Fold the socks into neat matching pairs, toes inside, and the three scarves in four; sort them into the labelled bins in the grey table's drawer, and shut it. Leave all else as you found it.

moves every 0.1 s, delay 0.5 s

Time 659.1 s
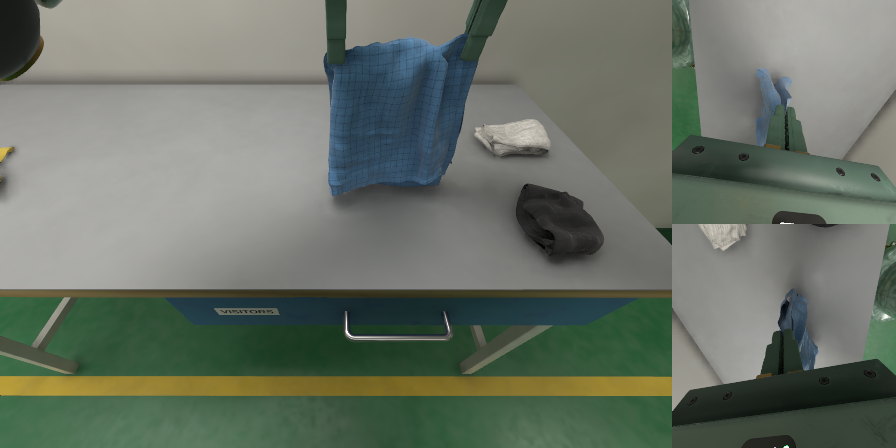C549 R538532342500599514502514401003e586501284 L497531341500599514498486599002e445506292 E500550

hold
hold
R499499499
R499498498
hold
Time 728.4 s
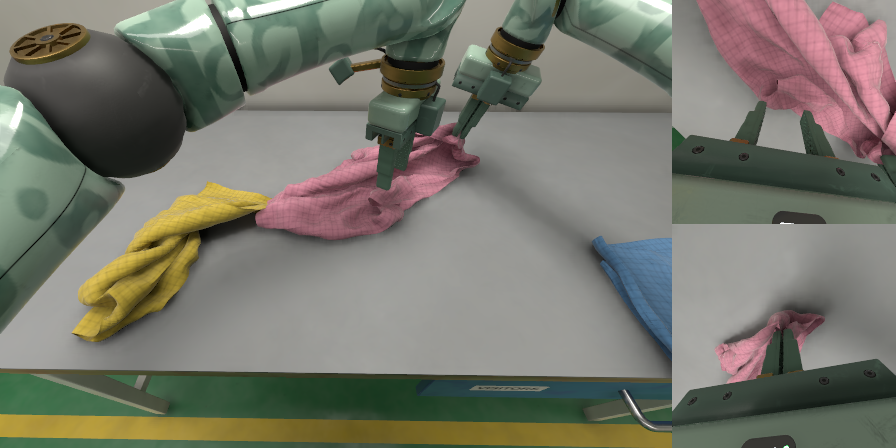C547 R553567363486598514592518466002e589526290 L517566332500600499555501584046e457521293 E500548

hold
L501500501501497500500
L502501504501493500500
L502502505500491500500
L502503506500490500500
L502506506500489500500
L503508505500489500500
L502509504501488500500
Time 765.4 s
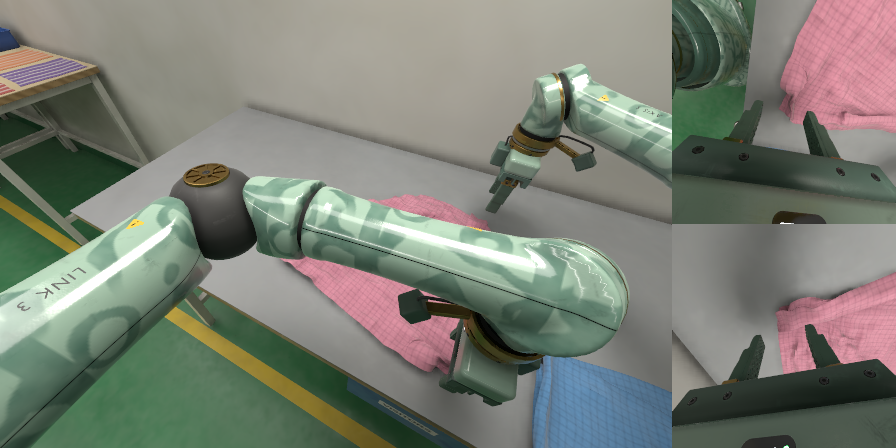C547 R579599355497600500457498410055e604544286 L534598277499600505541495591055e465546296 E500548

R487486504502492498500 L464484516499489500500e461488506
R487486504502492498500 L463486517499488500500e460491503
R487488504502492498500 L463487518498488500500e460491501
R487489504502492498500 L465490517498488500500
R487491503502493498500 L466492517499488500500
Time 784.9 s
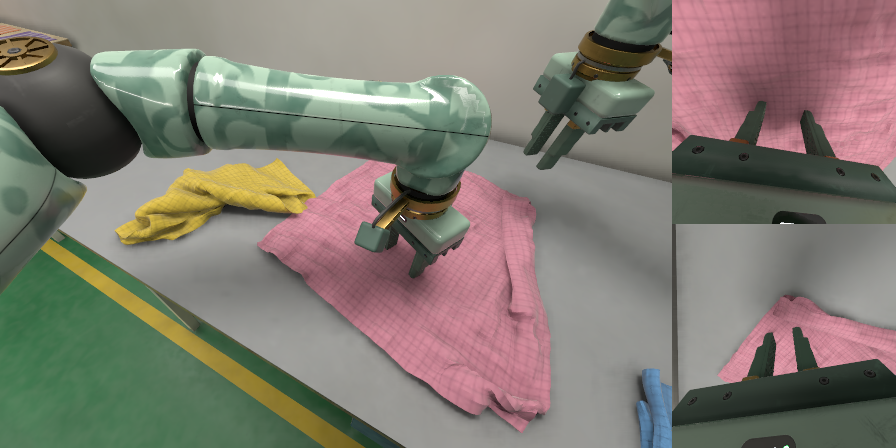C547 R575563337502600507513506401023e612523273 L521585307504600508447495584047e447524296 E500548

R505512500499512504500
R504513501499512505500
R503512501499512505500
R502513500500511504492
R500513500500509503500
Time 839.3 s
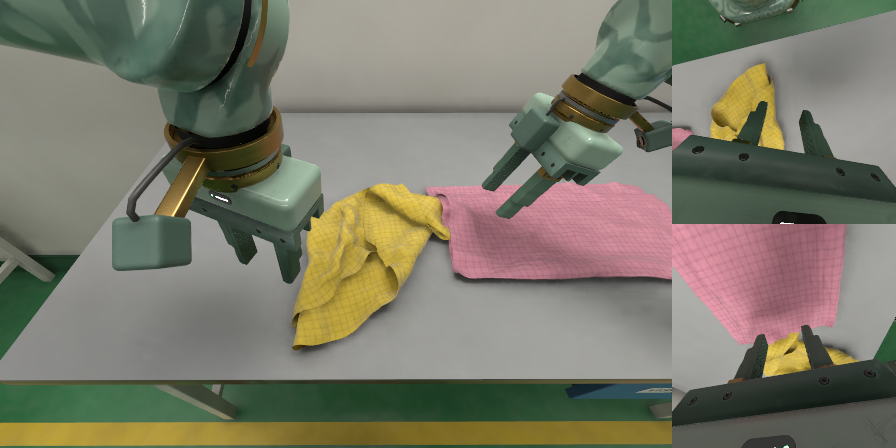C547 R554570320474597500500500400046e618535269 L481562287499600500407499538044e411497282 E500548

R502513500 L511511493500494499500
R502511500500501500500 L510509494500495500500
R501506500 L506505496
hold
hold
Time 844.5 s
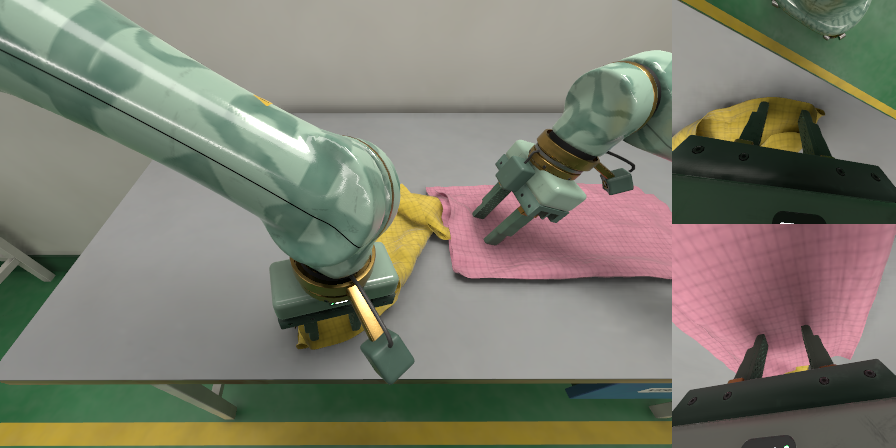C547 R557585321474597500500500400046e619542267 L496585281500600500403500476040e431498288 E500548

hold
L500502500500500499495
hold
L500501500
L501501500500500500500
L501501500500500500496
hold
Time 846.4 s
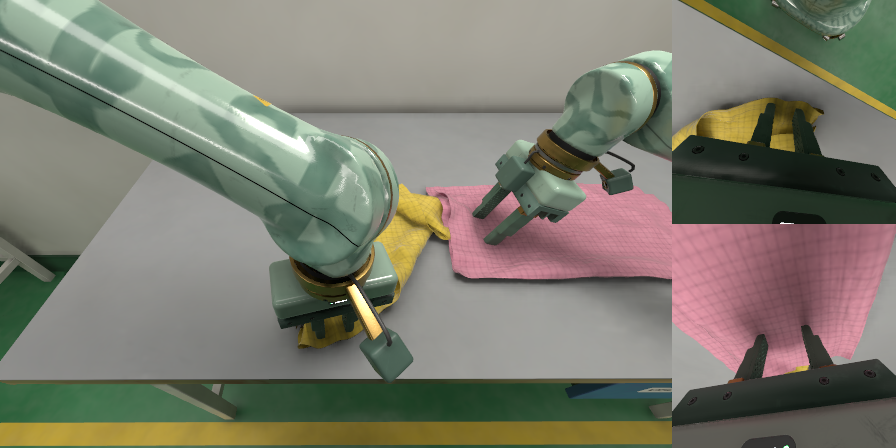C547 R557585321474597500500500400046e619542267 L495585281500600500403500476020e431499288 E500548

hold
L500501500500500499500
R500503500 L500501500500500499495
hold
R500502499
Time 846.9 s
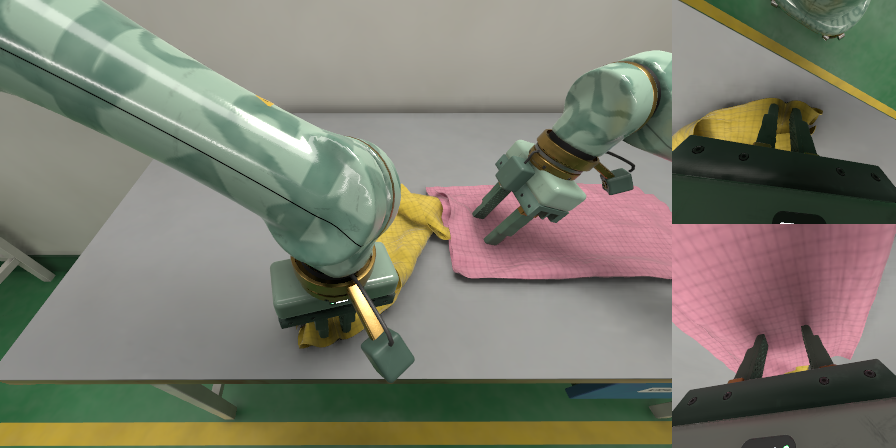C547 R557585321474597500500500400046e619542267 L495585281499600500403499476016e431498288 E500548

hold
L501502499
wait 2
L500502500
hold
L500502500500500500494
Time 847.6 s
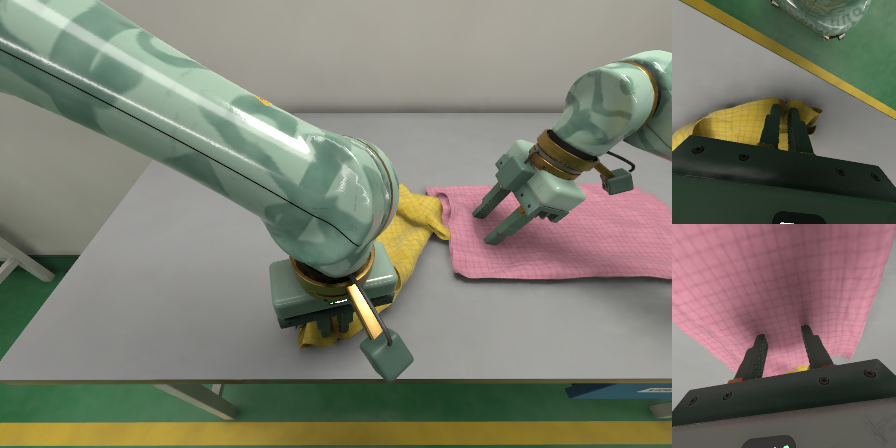C547 R557585321474597500500500400046e619542267 L495585281500600500403500476011e431498288 E500548

L500502500500500500494
hold
hold
hold
hold
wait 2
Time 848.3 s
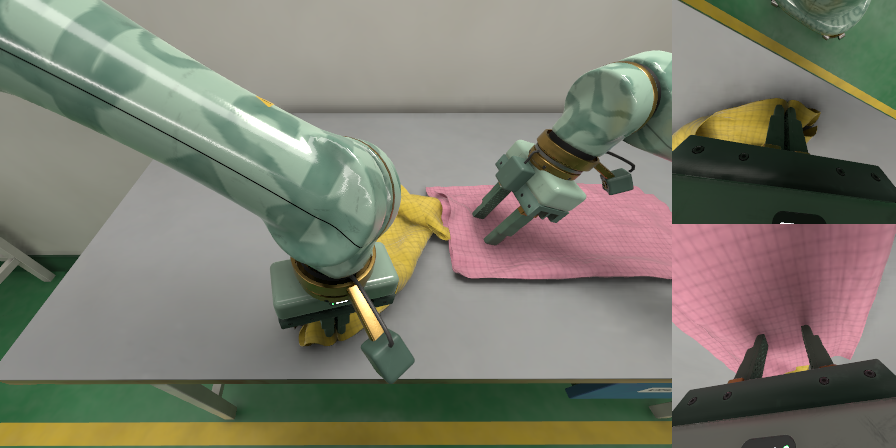C547 R557585321474597500500500400046e619542267 L495585281500600500403500476002e431498288 E500548

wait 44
L500495500
L500489500
L499485500
L499482500
L498480501
L498479502
L497478502500502500500
L497477503500505500500
L496477505500505500500
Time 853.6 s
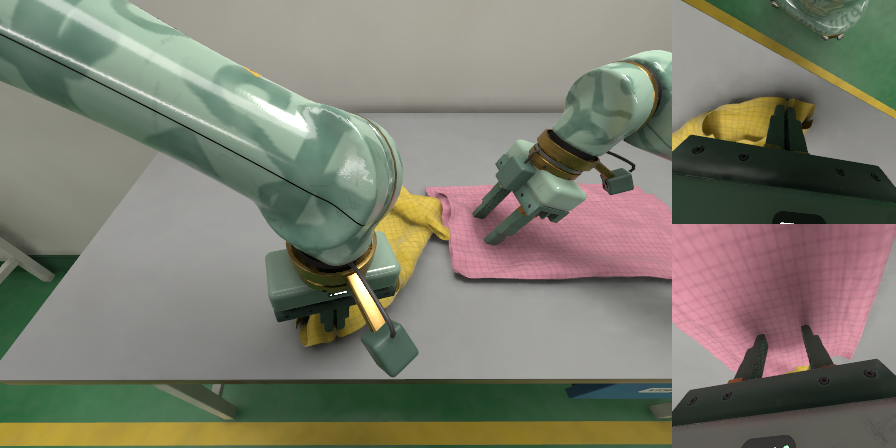C547 R557585321474597500500500400046e619542267 L495579281500600500403500476002e429495286 E500548

L496477506500505500500
L495477508500506500500e489502499
L494477509500505500500e488506502
L492478511500505500500e490504500
R500503499 L492479511500505501500
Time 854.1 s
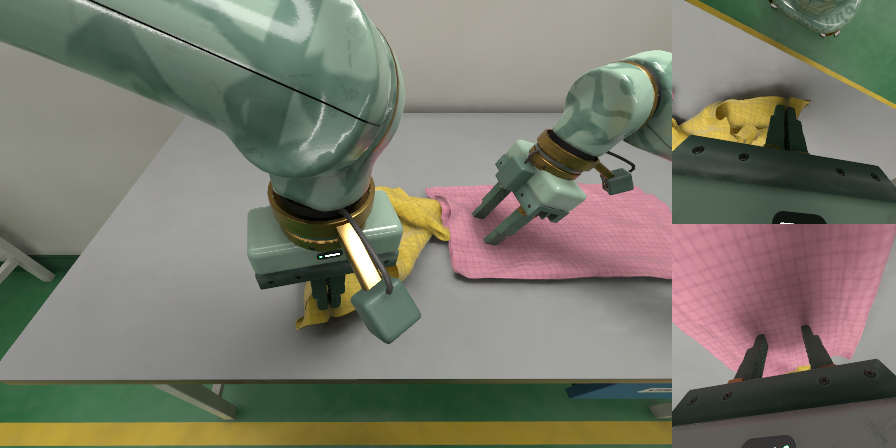C547 R557585321474597500500500400046e619542267 L493566283500600500402500481002e424490282 E500548

L493480512500505501500
R500502499 L493481512500504500500
L493483512500504500500
L493485511500504500500
L494487510500503500500
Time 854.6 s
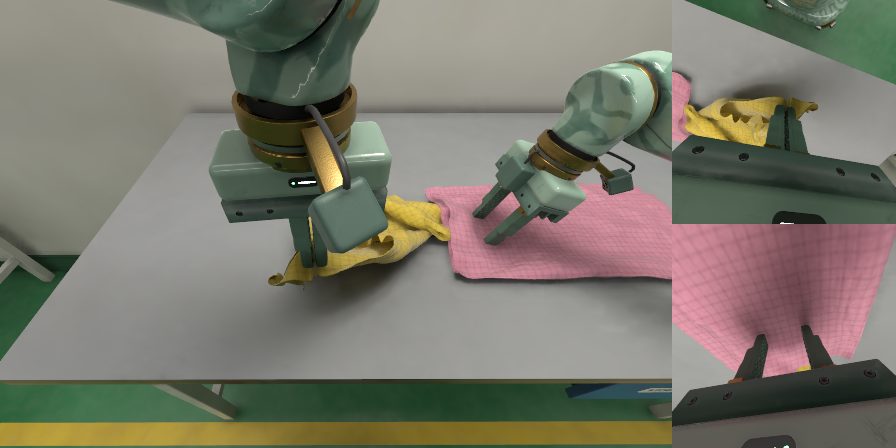C547 R557585321474597500500500400046e619542267 L490554288500600500400500491002e418491281 E500548

L494490509500502500500
L497494505
hold
hold
hold
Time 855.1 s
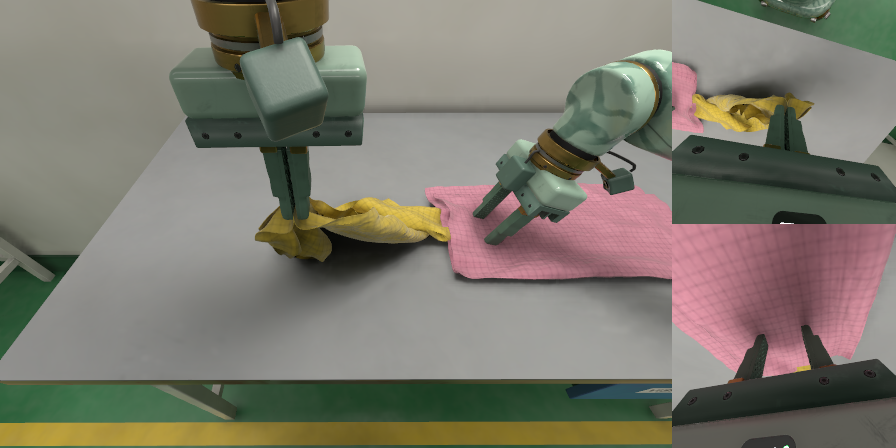C547 R557585321474597500500500400046e619542267 L486545295501600499400501498002e415490279 E500548

hold
hold
L500499500500501500500
hold
hold
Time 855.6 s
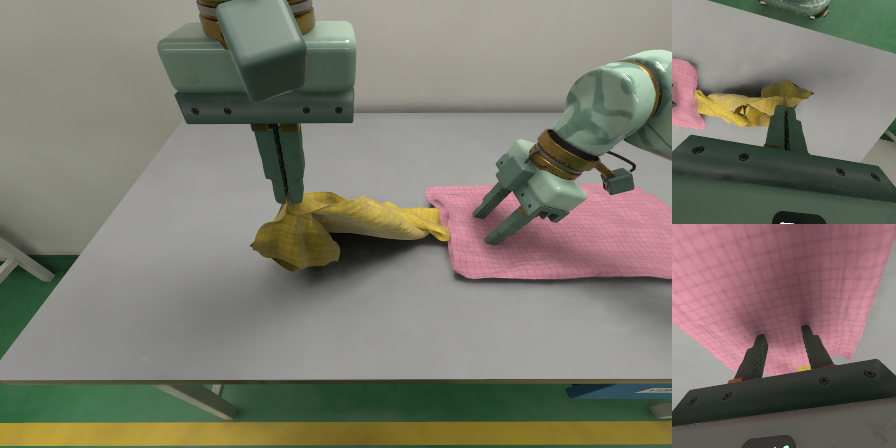C547 R557585321474597500500500400046e619542267 L485543296501600499400501499002e415490279 E500548

hold
hold
hold
hold
hold
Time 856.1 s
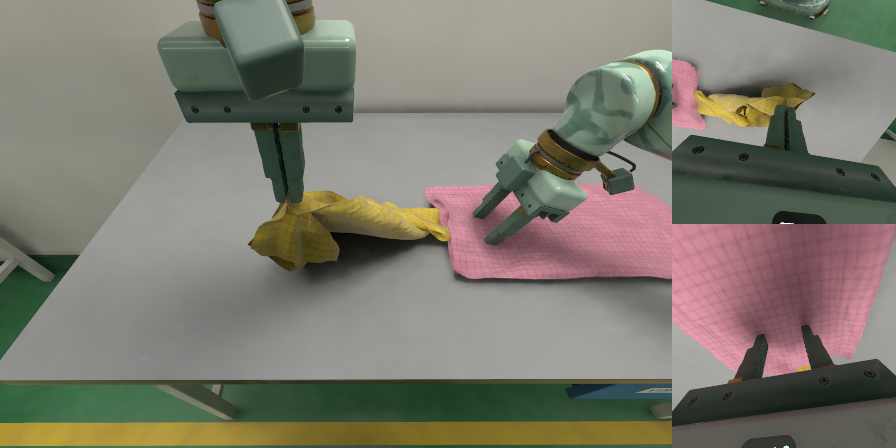C547 R557585321474597500500500400046e619542267 L485543296501600499400501500002e415490279 E500548

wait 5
L501494502502500500500e501502502
L503488506503501500500e504503504
L505485508503502501500e507499502
L507483509504502501500
L508481510504502500500
L508480511504502500500
L509479512505502501500e513496500
L510477513506502500500e514500503
L511478514506502500500e515498501
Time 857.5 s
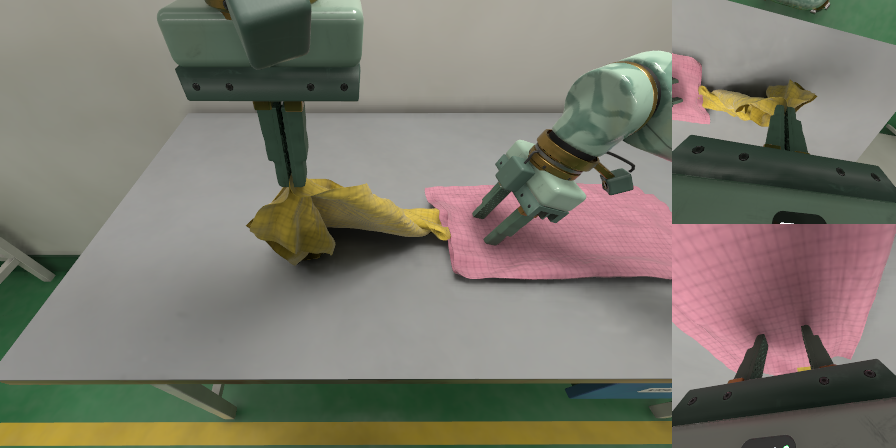C547 R557585321474597500500500400046e619542267 L487538299500600504400500502002e418489279 E500548

L512478514506502501500
L513477514506503501500
L513477515505503500500
L513478515505502500500
L514479515506502501500e523499500
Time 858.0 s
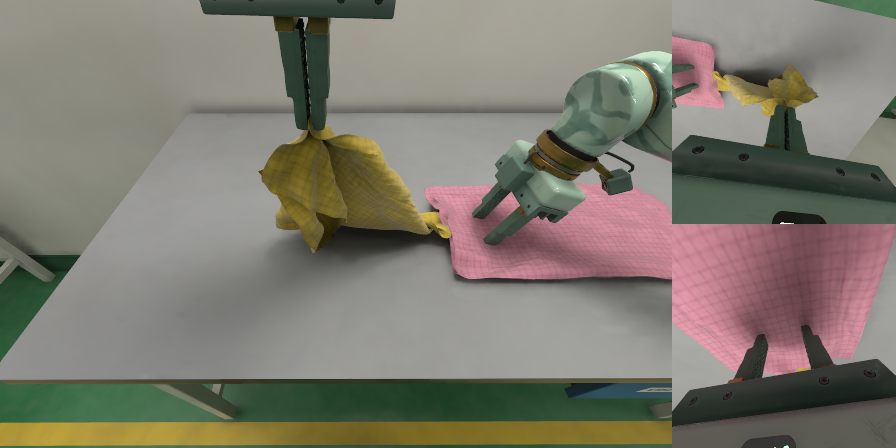C547 R557585321474597500500500400046e619542267 L492526306500599512400499506002e425487279 E500548

L514480515506502501500e523504503
L514481514505502500500
L514482513504502500500
L515482513505502500500
L514484512505502500500
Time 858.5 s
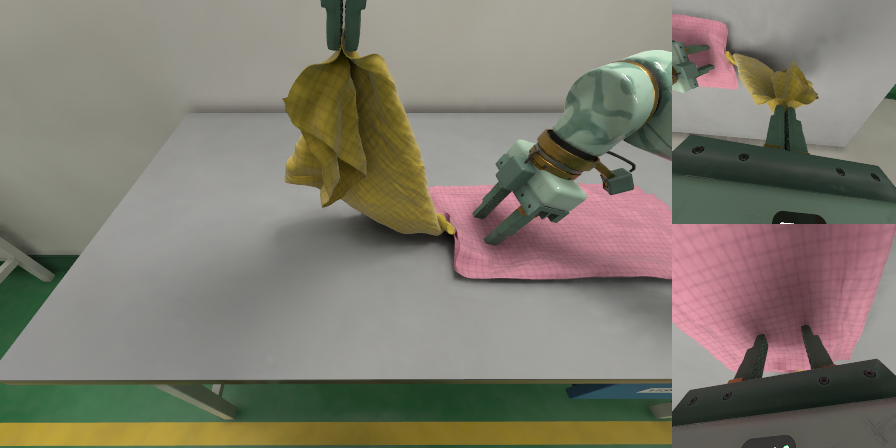C547 R557585321474597500500500400046e619542267 L499514314499598522401497510002e437484278 E500548

L512486511504502501500
L511489510503502501500
L509491507503501500500
L505494504
hold
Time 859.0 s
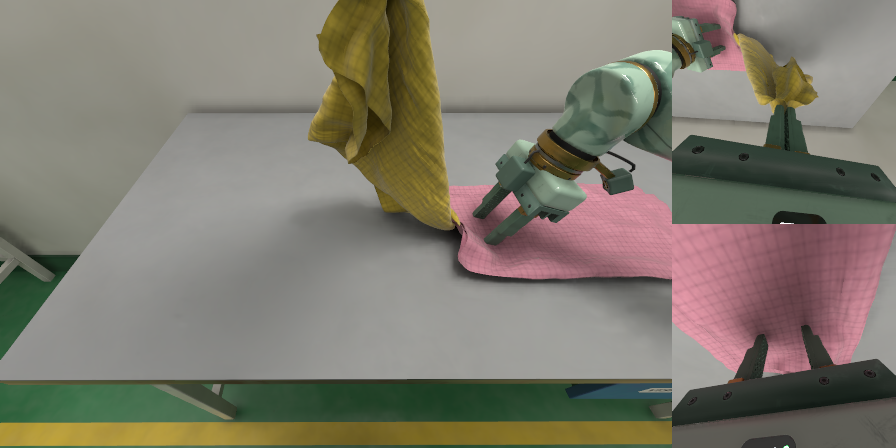C547 R557585321474597500500500400046e619542267 L507504322500595530401495514002e451484276 E500548

hold
hold
hold
hold
hold
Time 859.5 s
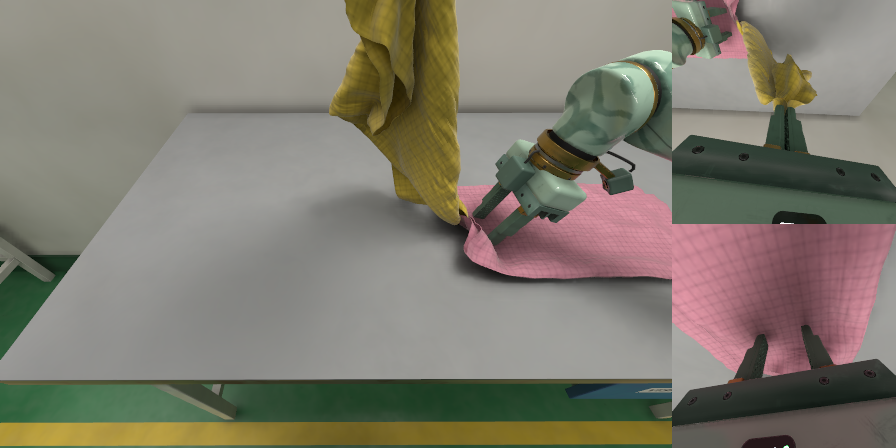C547 R557585321474597500500500400046e619542267 L511499326500594534401494516002e460485274 E500548

hold
hold
hold
hold
E500499
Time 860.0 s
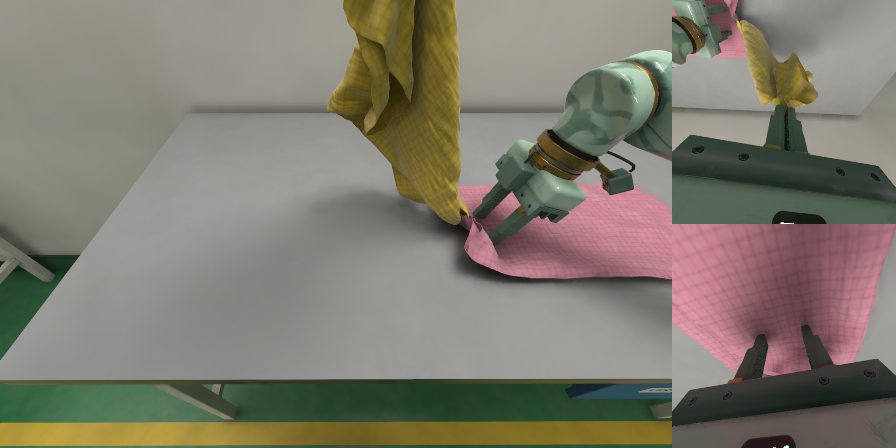C547 R557585321474597500500500400046e619542267 L511499326500594535401494516002e459485274 E500548

E498486
E494459
E489429
E487409
E487410
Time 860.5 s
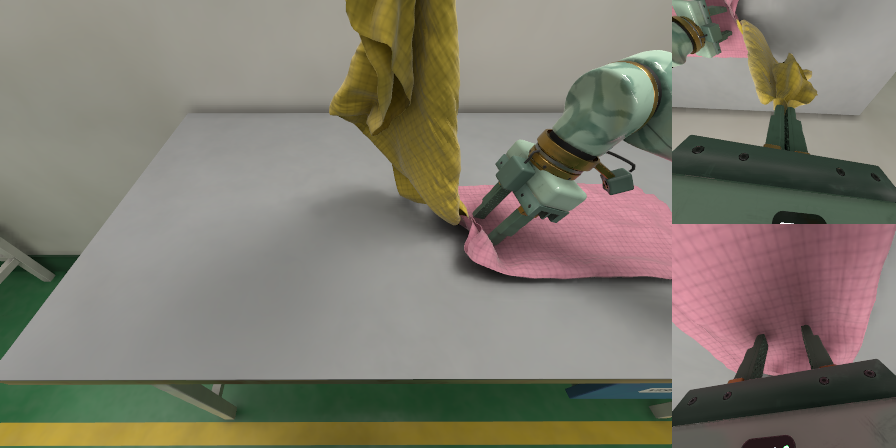C547 R557585321474597500500500400046e619542267 L511499326500594535401494516002e459485274 E500548

E490431
hold
hold
hold
hold
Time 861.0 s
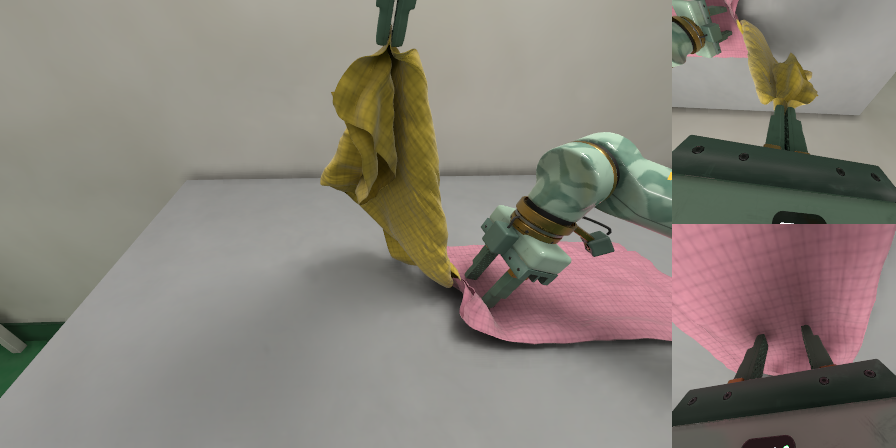C529 R552592321474597499504500400046e617549270 L507507324498594534401494511002e457492269 E498531

hold
hold
hold
hold
E500502
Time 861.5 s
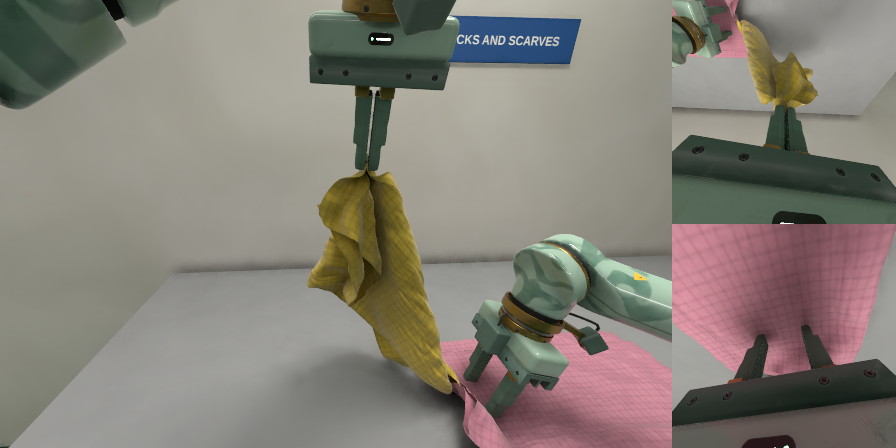C519 R549597322474597498507500400046e616554272 L504511323497594534401494508002e456497267 E496520

E503517
E507544
E511574
E513592
E512589
E509565
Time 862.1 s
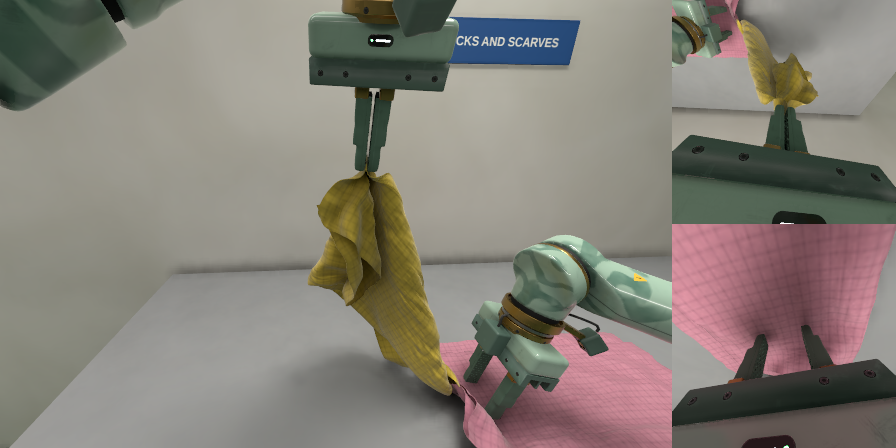C519 R550597322474597498507500400046e616554272 L504511323497594534401494508002e456497267 E496520

hold
hold
hold
hold
hold
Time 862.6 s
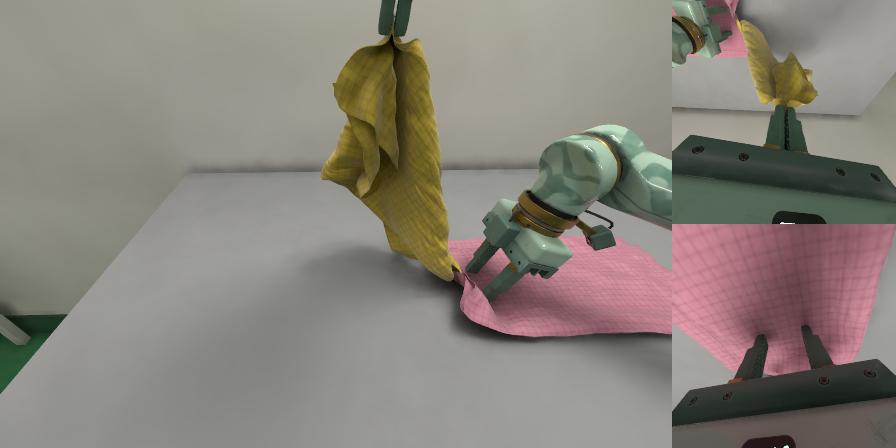C542 R555587321474597500501500400046e619544268 L510501325499594535401494514002e459487272 E499543

hold
L499500499
L497503497
L493507495499500500500
L491509494498500500500
L490510494497500500500
L489511493497500500500
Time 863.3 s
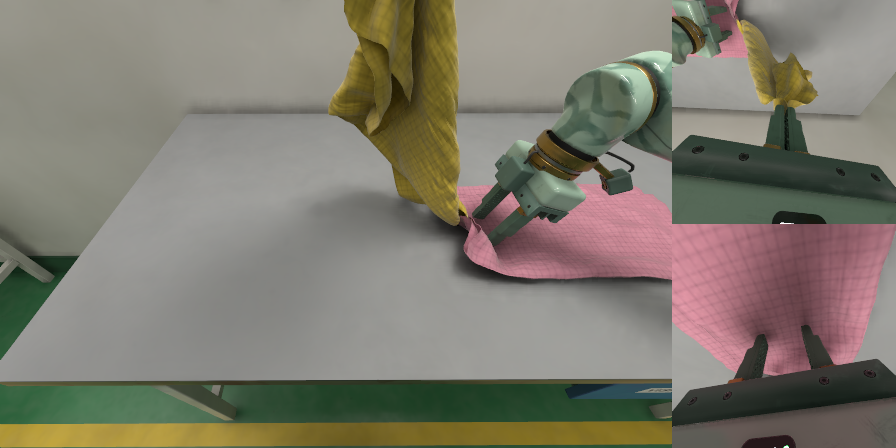C547 R556585321474597500500500400046e619542267 L511499326500594535401494516002e459485274 E500548

L488512493497500500500
L488512494497501500500
L488513494497501500500
L487514494497500500500
L486515495497500500500
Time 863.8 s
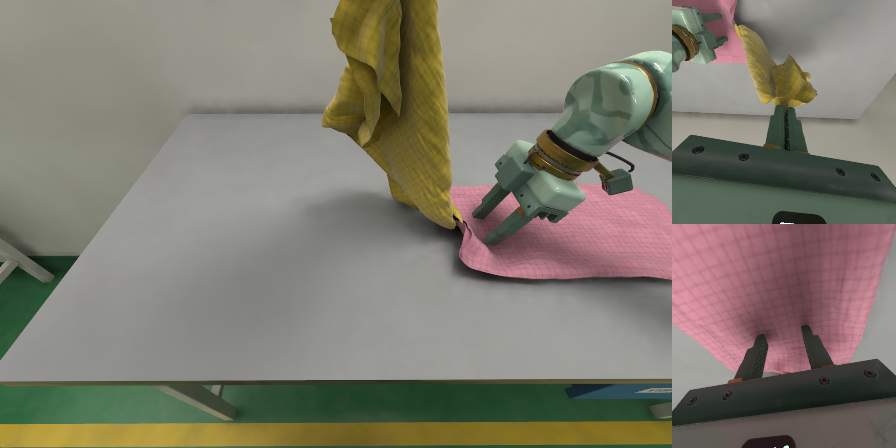C547 R556585321474597500500500400046e619542267 L507504323500595532401494516002e449485277 E500548

L486516495497500500500
L485516496496500500500
L485516497496500500500
L484517498496500500500
L483518499497500500500e482513508
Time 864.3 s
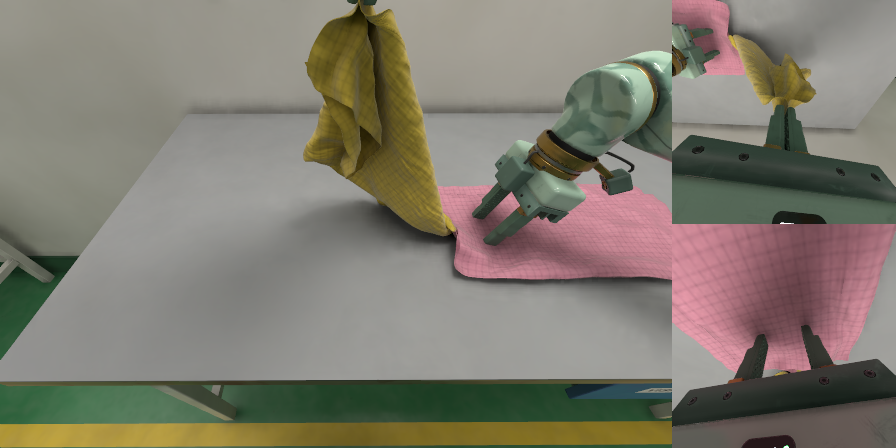C547 R556585321474597500500500400046e619542267 L500512320500596527402495517002e437487280 E500548

L483519500497500500500
L482519502497500500500
L480520504497500501500
L480520505497500501500
L481520505496500500500
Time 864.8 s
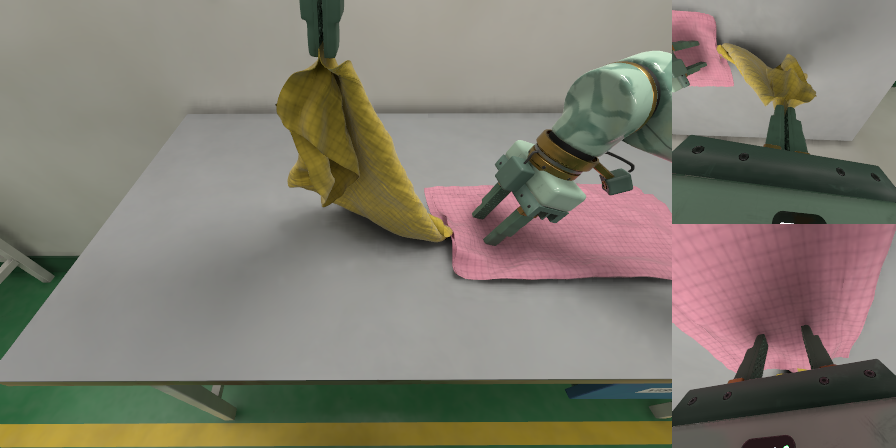C547 R556585321474597500500500400046e619542267 L491522319500598520402497517002e426492283 E500548

L483520506496500500500
L484520507497500500500
L487520508497500500500
L491520508497500500500
L494519510498500500500
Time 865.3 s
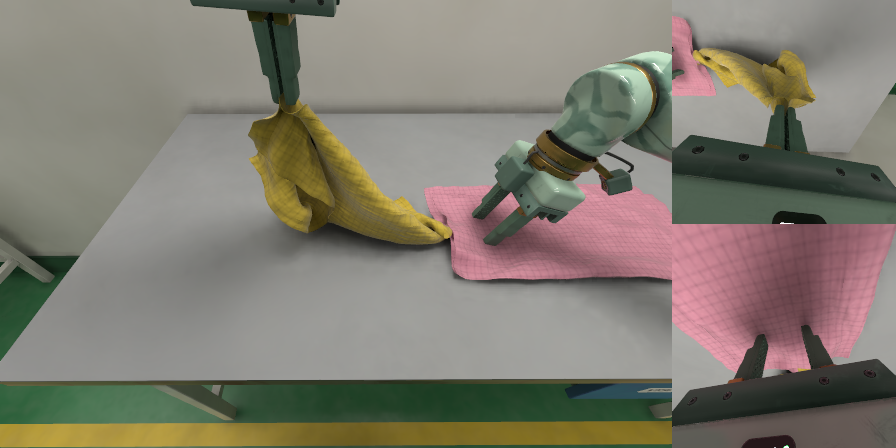C547 R556585321474597500500500400046e619542267 L481533321500599515402497517002e416500286 E500548

L496519511498500500500e499519507
L497519513498500500500
L498519516498500500500
L498518518
L497518519499500500500
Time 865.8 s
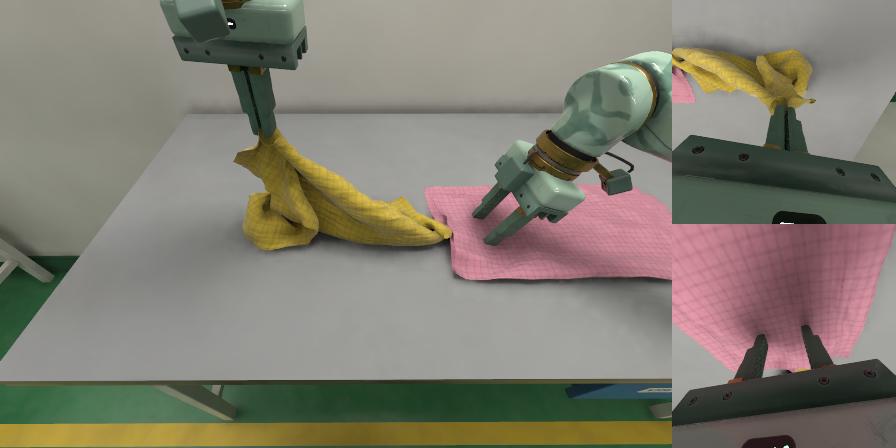C547 R556585321474597500500500400046e619542267 L474544325500600509402499518002e412509289 E500548

L498517519498500500500
L499517520
L499516520499500500500
L499516519499500500500
L499515518499500500500
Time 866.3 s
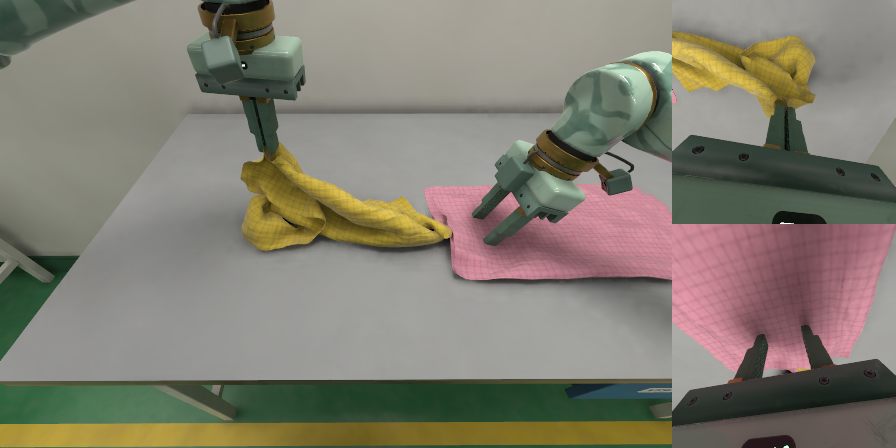C547 R556585321474597500500500400046e619542267 L472555334500600505402499518002e414518293 E500548

L500515517499500500500
L501515516
L501514515
L501513514
L502512514
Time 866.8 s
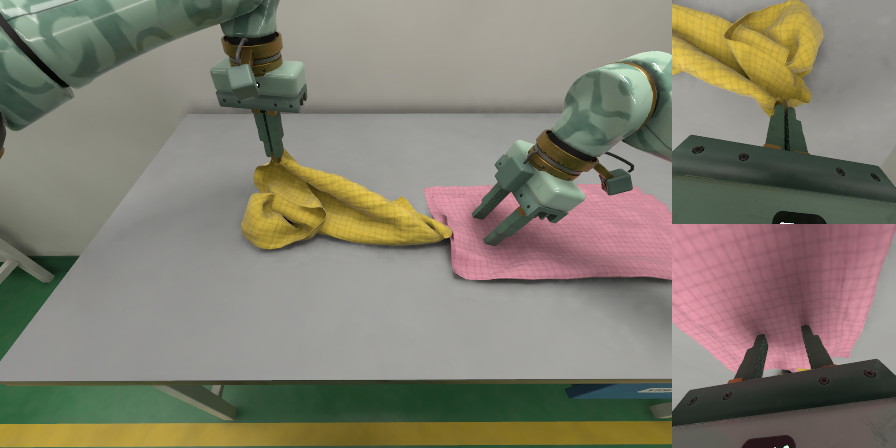C547 R556585321474597500500500400046e619542267 L471565345500600501402500518002e421525296 E500548

L503512514
L503511513500500500500
L503510511
L503510511
L503509510
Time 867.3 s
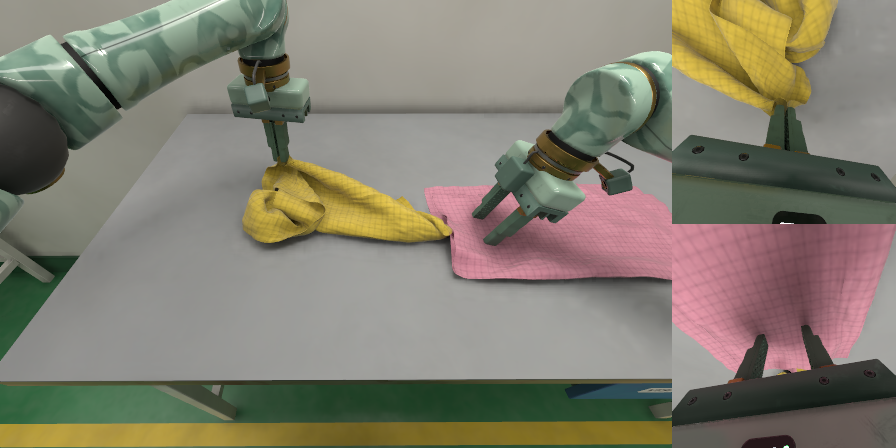C547 R556585321474597500500500400046e619542267 L472573354500600500402500518002e429530297 E500548

L503507509
hold
hold
L499500500
hold
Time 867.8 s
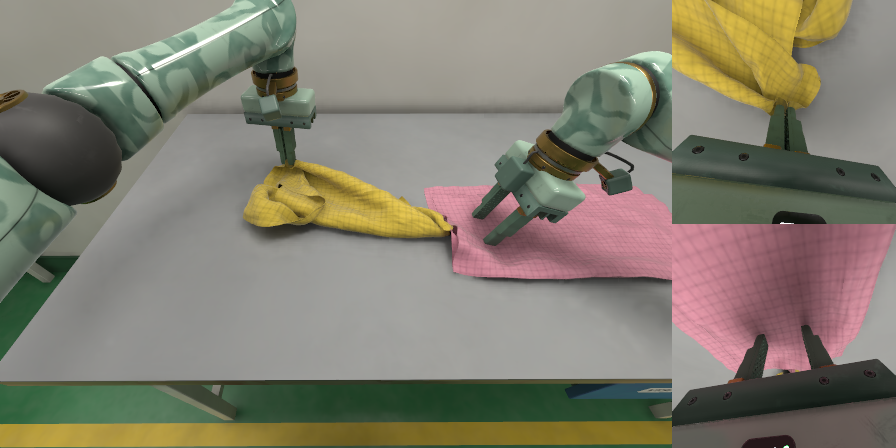C547 R556585321474597500500500400046e619542267 L473579361500600499402500518002e439533298 E500548

hold
L500499500
L500499500500500500511
hold
hold
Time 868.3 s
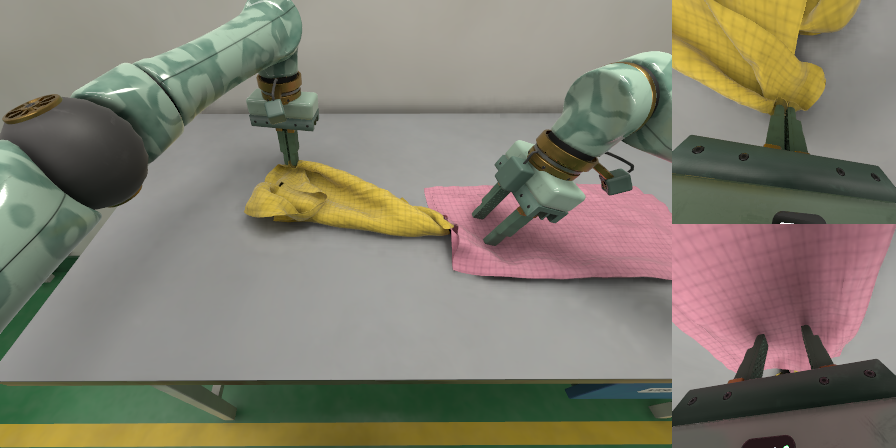C547 R556585321474597500500500400046e619542267 L474581362500600500402500518002e442533298 E500548

hold
hold
hold
hold
hold
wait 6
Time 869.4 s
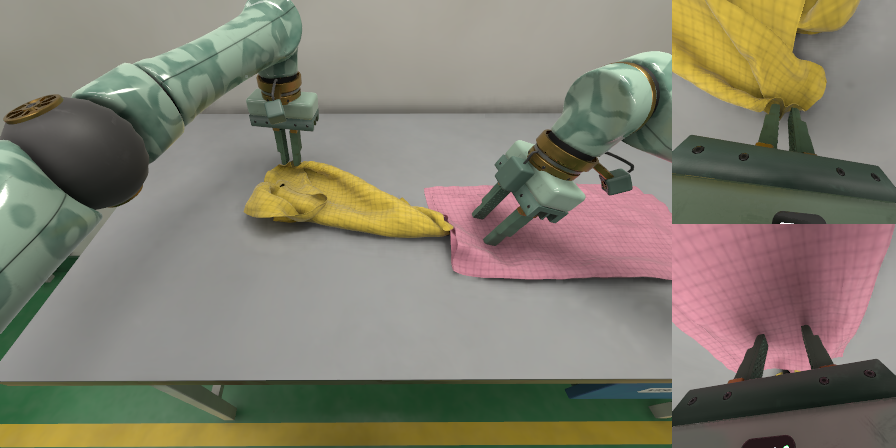C547 R556585321474597500500500400046e619542267 L474580362500600500402500518013e442533298 E500548

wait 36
L500499499500500500507
hold
L500500500
hold
L500500500500500500510
hold
L500499499
hold
hold
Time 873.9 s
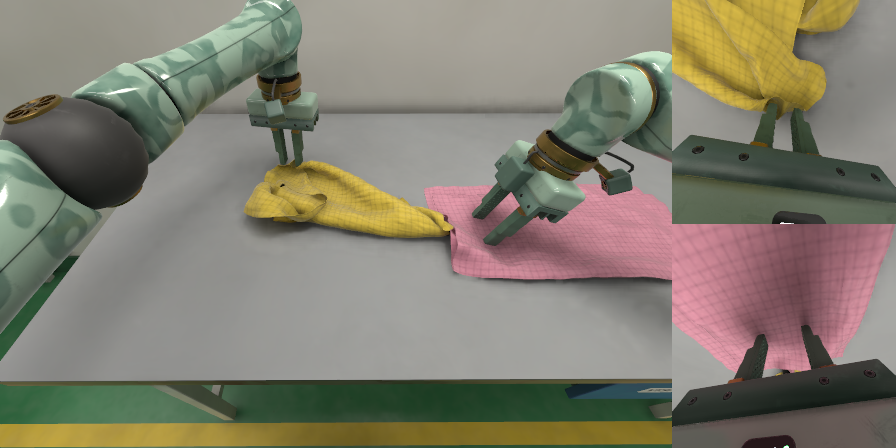C547 R556585321474597500500500400046e619542267 L474581362500600500402500518020e442533298 E500548

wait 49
L500492500
L500484500
L501478499
L501477499
L500476498501500500500
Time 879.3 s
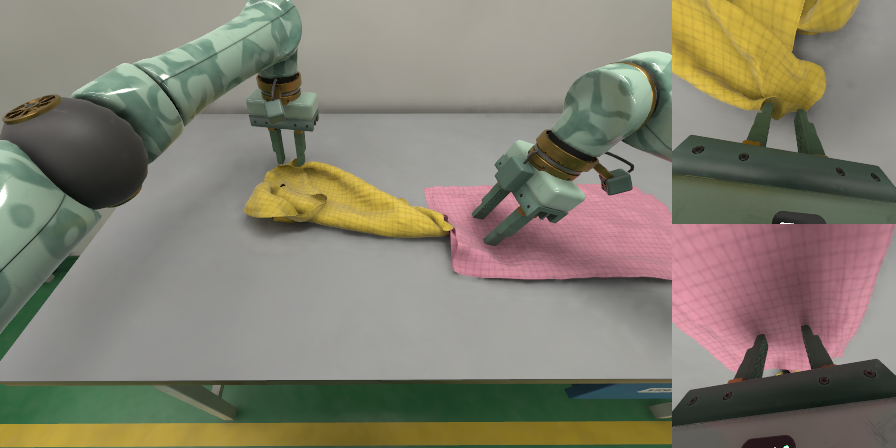C547 R556585321474597500500500400046e619542267 L474580362500600500402500518030e442533298 E500548

L500476496502500500506
L499475492503499501500
L499476487503499501503
L498477483503500500500
L498478479502500500500
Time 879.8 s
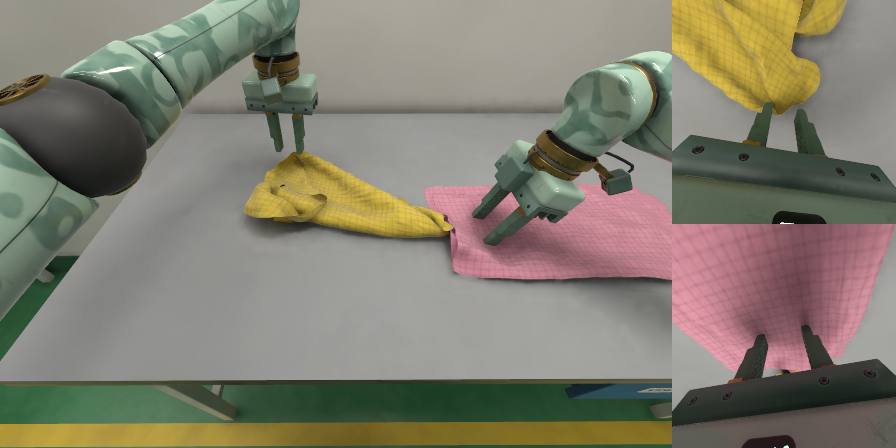C547 R556585321474597500500500400046e619542267 L474571362500600500402500518030e444528297 E500548

L498481476502500500500
L498484476502500500505
L498487478
L499490481500500500500
L500495489
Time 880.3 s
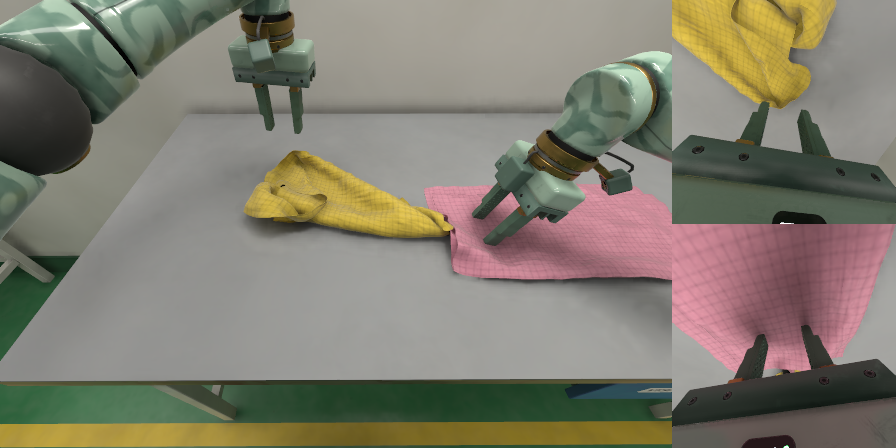C547 R556585321474597500500500400046e619542267 L473558356499600506401498517039e431522296 E500548

L500498496
hold
hold
L498500500501502500500
L497500500502505500500
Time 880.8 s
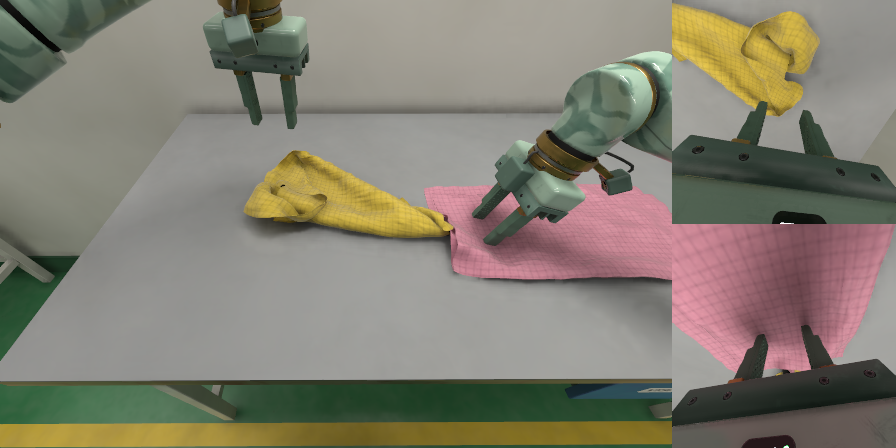C547 R556585321474597500500500400046e619542267 L472550345499600509401498517044e421517294 E500548

L496500500501507500500
L496499500501508500500
L495499500502509501500
L494500499502509501500
L495500499502510500500
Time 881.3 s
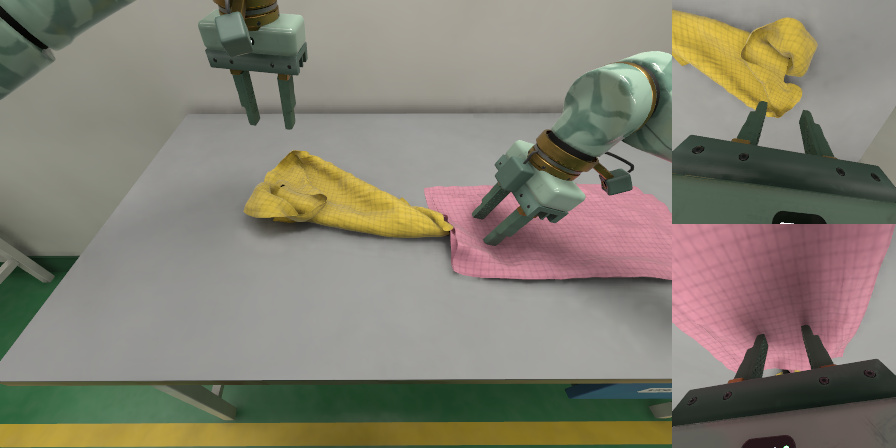C547 R556585321474597500500500400046e619542267 L472550344500599510402498520044e420518294 E500548

L494500499502511500500
L494500499502511501500
L494500499502511501500
L494500498502511501500
L494500498503512501500
